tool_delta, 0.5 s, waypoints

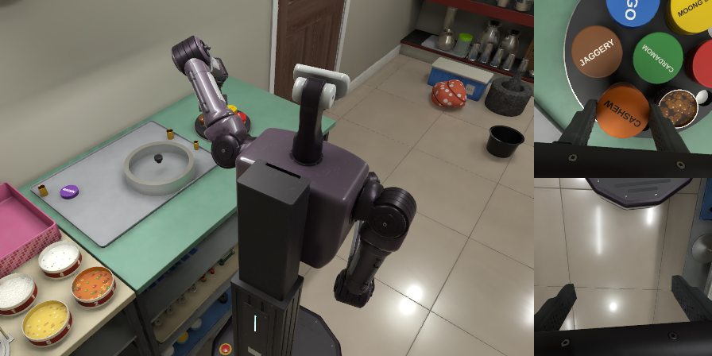R 351 1119 1001, 0 100 0, -86 0 51, 110. L -185 979 1427, -2 99 16, 99 0 13, 58. Base. Camera 1851, 2 67 74, 100 -3 0

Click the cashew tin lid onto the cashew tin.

R500500500 L499500514500500500490 B500500500
